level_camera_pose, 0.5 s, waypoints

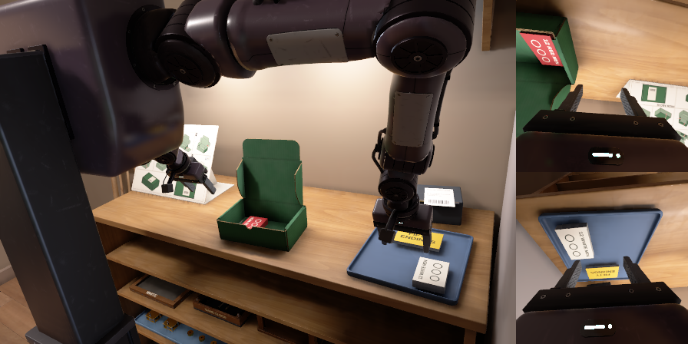R 281 476 710, 22 91 36, -85 0 53, 78. L -228 430 1047, 26 82 51, -89 0 46, 70. Base. Camera 1368, -4 35 94, 99 12 0
R570619427522591536415500553078 L443607512526582551411500546070 B500500500

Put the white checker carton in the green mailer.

R582620419522591535416500554078
